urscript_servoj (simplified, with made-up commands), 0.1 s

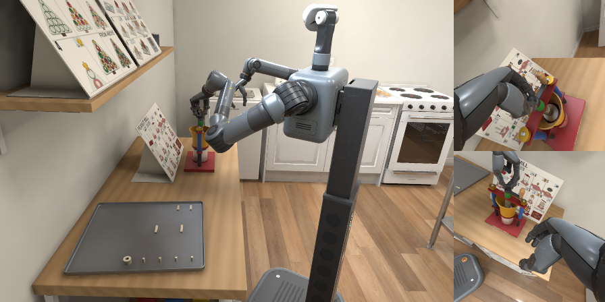R joints 27 74 -17 116 92 -77 14, 513 -256 273, -32 13 -94, 83 51 -21, 40, tips 17 18 124, 26 75 125, 6 75 124, -15 75 121. L joints 47 24 -45 107 23 -92 57, 594 -10 264, 2 -4 -100, -99 11 -3, 10, tips 17 -33 123, 25 -60 124, 6 -59 124, -14 -43 56. Torso joints 799. Base. Camera -257 1271 739, 44 -81 -40, -87 -49 3
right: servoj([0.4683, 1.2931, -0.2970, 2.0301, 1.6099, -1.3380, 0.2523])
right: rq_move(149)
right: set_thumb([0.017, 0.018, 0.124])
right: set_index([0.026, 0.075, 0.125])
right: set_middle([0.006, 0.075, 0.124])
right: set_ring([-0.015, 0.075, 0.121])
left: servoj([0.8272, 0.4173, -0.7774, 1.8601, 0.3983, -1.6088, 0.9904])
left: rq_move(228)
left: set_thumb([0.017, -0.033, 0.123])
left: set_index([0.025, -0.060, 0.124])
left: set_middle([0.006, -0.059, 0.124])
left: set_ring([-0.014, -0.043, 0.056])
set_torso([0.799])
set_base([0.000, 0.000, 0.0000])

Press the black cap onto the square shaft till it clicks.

right: servoj([0.4731, 1.2901, -0.3003, 2.0258, 1.6092, -1.3404, 0.2517])
right: set_middle([0.006, 0.074, 0.124])
right: set_ring([-0.015, 0.076, 0.121])
left: servoj([0.8205, 0.4179, -0.7829, 1.8511, 0.3968, -1.5988, 0.9892])
left: rq_move(255)
left: set_thumb([0.020, -0.057, 0.114])
left: set_index([0.024, -0.047, 0.118])
left: set_middle([0.006, -0.050, 0.119])
set_base([0.000, 0.000, -0.0002])
